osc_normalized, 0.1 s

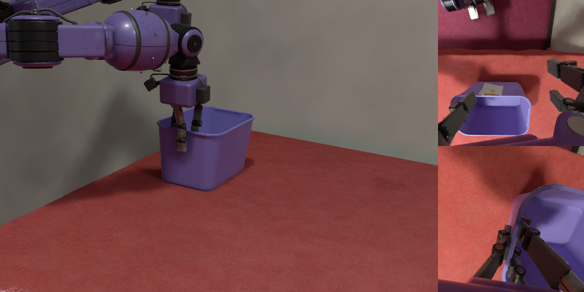R 696 15 914, 3 12 -99, 22 97 13, 3. L 575 240 1050, 0 0 -100, 0 100 0, 128. Camera 1033 -1347 1331, -17 94 -28, 98 20 8

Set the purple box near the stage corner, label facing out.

[0.000, 0.000, 0.000, 0.000, 0.000, 0.000, 0.58, 0.000, 0.000, 0.000, 0.000, 0.000, 0.000, -1.00]
